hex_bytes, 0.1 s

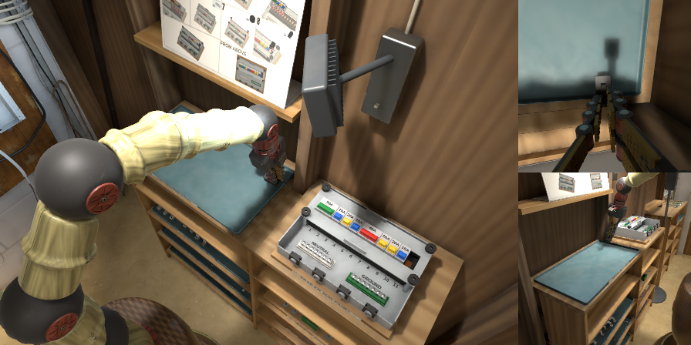R 35 845 641, 15 97 20, 55 -25 80, 7. Base. Camera 919, -1 79 61, 100 1 0

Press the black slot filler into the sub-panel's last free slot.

7697807377B881B73EFFF800800800
